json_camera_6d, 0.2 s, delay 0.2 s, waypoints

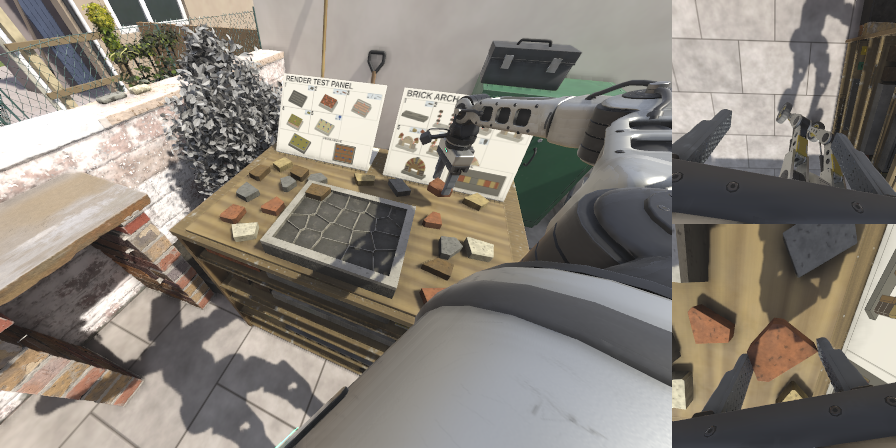R 318 -124 675, 0 68 73, -1 -73 68, 70. L -494 161 41, 0 68 73, 55 -61 57, 110. Base. Head -37 47. Camera 498, 0 -68 -73
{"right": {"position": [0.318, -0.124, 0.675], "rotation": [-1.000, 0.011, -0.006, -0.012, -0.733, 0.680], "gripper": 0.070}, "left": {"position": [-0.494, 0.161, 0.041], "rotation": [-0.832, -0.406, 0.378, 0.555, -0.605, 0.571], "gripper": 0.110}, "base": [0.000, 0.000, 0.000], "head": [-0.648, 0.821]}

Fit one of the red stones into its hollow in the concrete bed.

{"right": {"position": [0.256, -0.127, 0.620], "rotation": [-0.822, 0.412, -0.392, -0.569, -0.600, 0.562], "gripper": 0.060}, "left": {"position": [-0.494, 0.161, 0.041], "rotation": [-0.828, -0.408, 0.385, 0.561, -0.607, 0.563], "gripper": 0.110}, "base": [0.000, 0.000, 0.000], "head": [-0.647, 0.821]}
